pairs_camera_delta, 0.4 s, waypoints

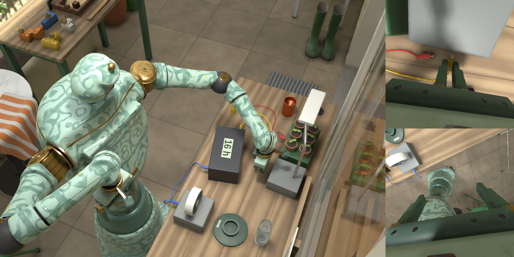R -228 230 1217, 2 60 80, -57 66 -49, 110. L 302 173 1691, 9 62 78, -45 73 -52, 11. Base. Camera 1511, -2 -60 -80

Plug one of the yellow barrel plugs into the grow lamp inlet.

R: position x=+0 y=+0 z=+0 | L: position x=+2 y=-1 z=-1 rotation rx=+0.0 ry=+0.1 rz=+0.0 grip=-11 | base forward=+0 left=+0 turn_left=+0.0
